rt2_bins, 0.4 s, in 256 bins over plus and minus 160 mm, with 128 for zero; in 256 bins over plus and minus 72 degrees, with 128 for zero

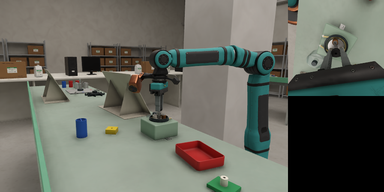R 650 -65 1025, 0 0 -100, 73 69 0, 26. Camera 1079 773 1248, -38 -91 -17, -92 39 0

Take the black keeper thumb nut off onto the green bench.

0 128 128 128 128 128 213 255
